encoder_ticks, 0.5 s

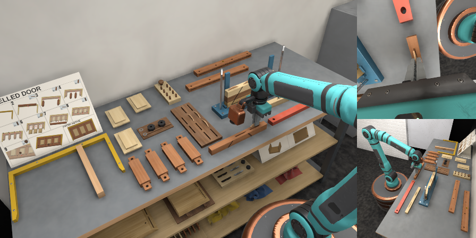R joints -5 -18 127 0 71 -92, 452 35 62, 0 0 -100, -99 -13 0, 3. Base. Camera -309 616 915, 72 -22 -66, -35 -93 -8
1989,1841,3491,2047,2858,996,3,0,0,2048

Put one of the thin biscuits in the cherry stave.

1988,1846,3508,2047,2838,1003,0,0,0,2048
